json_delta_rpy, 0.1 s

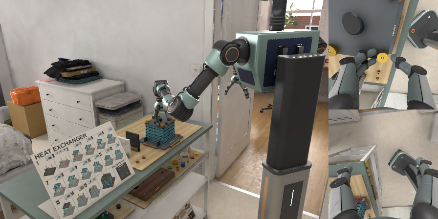R 583 -168 227, -1 0 -100, -83 -56 1, 126, tips 0 -80 143, 12 78 144, -12 79 144. L 439 429 155, 1 1 -100, -75 -67 -1, 31, tips 0 25 146, 12 -23 146, -12 -23 146. Base. Camera -940 847 759, 90 -28 -33, -31 -95 -3

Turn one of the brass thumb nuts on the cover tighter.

{"left": {"grip": 0.16, "thumb": {"thumb_x": 0.0, "thumb_y": -8.0, "thumb_z": 1.0}, "index": {"index_x": 0.0, "index_y": 9.2, "index_z": 0.6}, "middle": {"middle_x": 0.0, "middle_y": 8.3, "middle_z": 0.1}}}
